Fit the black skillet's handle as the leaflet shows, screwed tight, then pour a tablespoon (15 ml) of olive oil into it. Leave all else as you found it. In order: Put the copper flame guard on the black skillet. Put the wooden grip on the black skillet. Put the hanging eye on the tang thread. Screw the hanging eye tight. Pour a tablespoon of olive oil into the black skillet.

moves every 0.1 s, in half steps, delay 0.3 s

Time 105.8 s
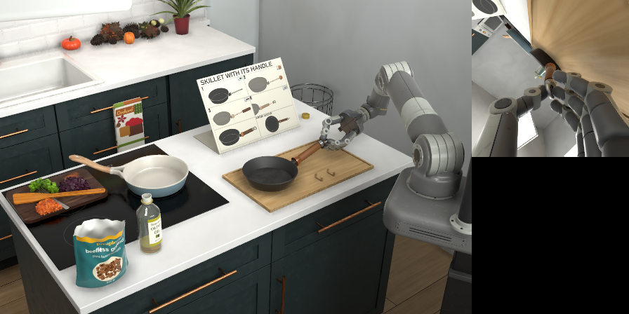C529 R585776771423526442560560447005t500485674i530512677m500514677r470512677e632698732

R498500499425526445500
R498500499425526445500i500501500r500501500
R499500497425524445500
R501500498426524443500
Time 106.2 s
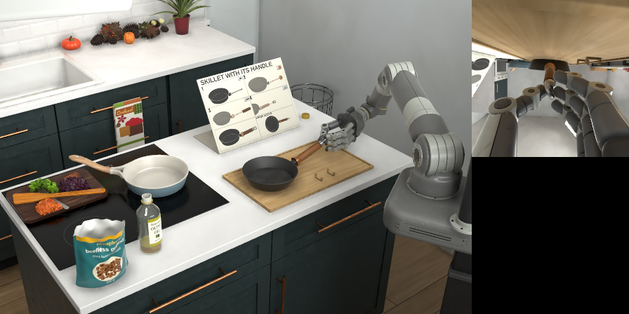C529 R585776771423526442559493419009t500483675i530513677m500515677r470513677e635698733

R500500500426524443500
R498500499425524445500t500499500
R500500500425526445500
R500500500425526445500m500500501r500501501
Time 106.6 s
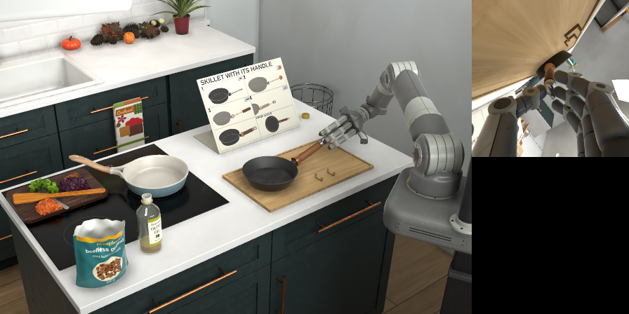C529 R585776771423526442526430434010t500482675i530514677m500515677r470514677e637697733

R499500497424524444500
R500500500426524443500t500501500
R500498500426524443500
R500498500425526445500
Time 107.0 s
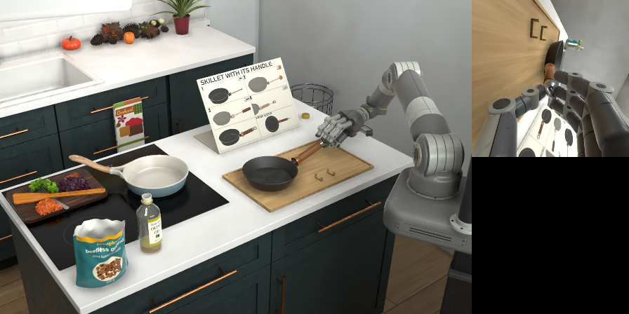C529 R585776771423526442480403484011t500481676i530514677m500516678r470515678e639697733

R500500500425526445500
R500500500427524446500
R500500500439520455500
R500498500454516466500
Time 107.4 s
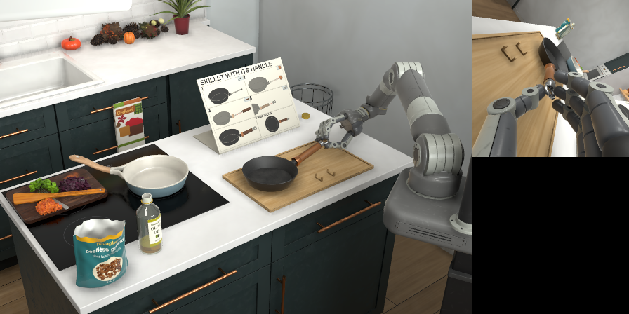C529 R585776771423526442444429543012t500480676i530514677m500516679r470515678e641697733

R500498500474510480500i500501501
hold
Rt500501500i500502501m500501500r500501500
hold
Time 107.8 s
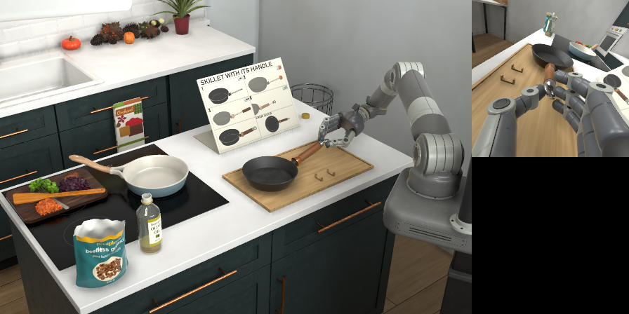C529 R585776771423526442437473573012t500480676i530514677m500516679r470515678e642697733

Ri500501500
Rr500501500
hold
R500500500503498503500t500497500i500506500m500505500r500506500
R499500497515494511500t500486499i500514499m500514499r500514499
R499500497526492520500t500483499i500514500m500514500r500514500
R499498497538488529500t500488500m500510500
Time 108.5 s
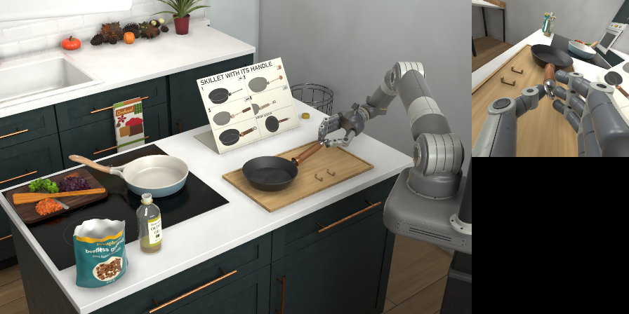C529 R585776771423526442437475573013t500480676i530516678m500517679r470516678e642697733

R501500498548484535500t500495500i500505500
R500500500558480542500r500502500
R500500500566478549500
R500500500571476553500
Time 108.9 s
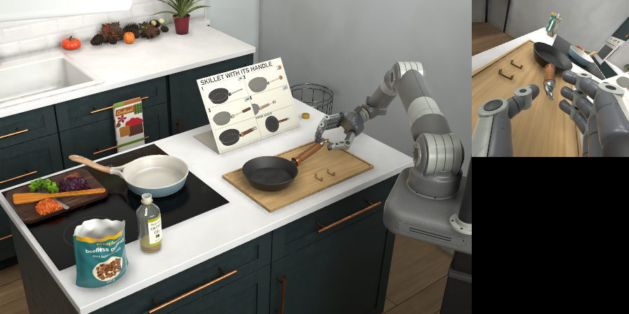C529 R585776770422526442438452562040t500467676i530529678m500530678r470530678e641697733

R503500499573474554500
R501500498575476555500
R500500500573476554500
R500498500573476554500
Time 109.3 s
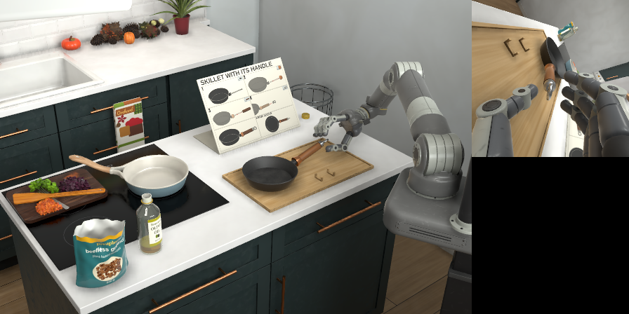C529 R585776771423526442457411518042t500466676i530532678m500531678r470531678e640697733

R498500499573476554500
R499500497575476555500
R501500498575476555500
R502500501573476554500
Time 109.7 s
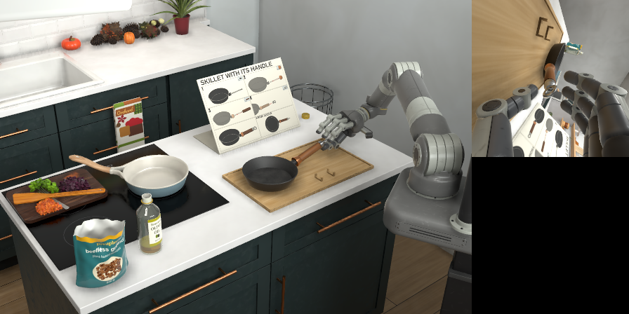C529 R585776771423526442500408460042t500466676i530532678m500531678r470531678e639697733

R500500500573476554500
R500500500573476554500
R500500500573476554500
R500500500566478549500
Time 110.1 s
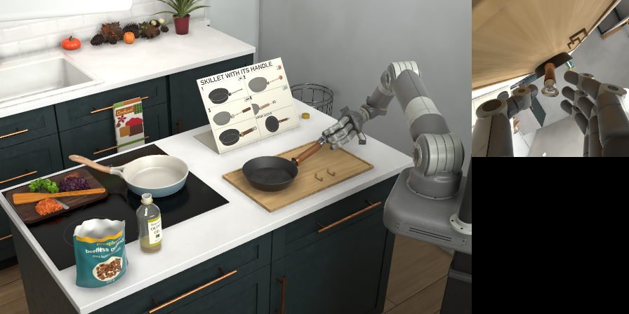C529 R585776770423526442542453422042t500466676i530532678m500531678r470531678e638697733

R500500500555482540500
R501500498535488525500
R499500497515496511500
hold
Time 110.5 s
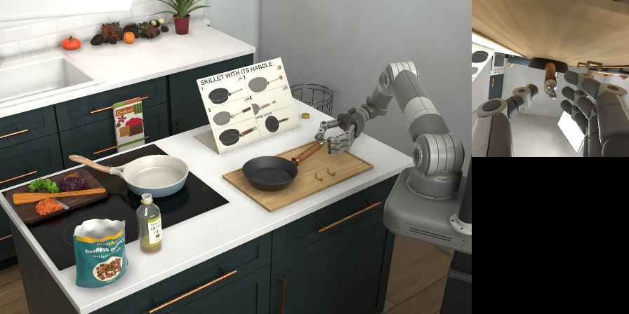C529 R585776771423526442563519425042t500466676i530532678m500531678r470531678e636697733

hold
R500500500498500499500t500501500m500498500r500499500
R502500501497500497500t500509500i500491500m500490500r500491500
R500500500493502495500t500512500i500488500m500487500r500488500
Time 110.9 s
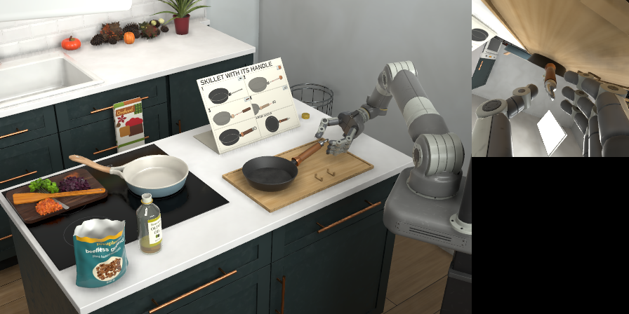C529 R585776770422526442563539433042t500466676i530532678m500531678r470531678e635697732

R500498500489504491500t500512500i500488500m500488500r500488500
R500500500483506489500t500505500i500495500m500494500r500494500
R500500500475508483500t500505500i500495500m500497500r500495500
R501500498465510475500t500502499i500499500m500498499r500498499
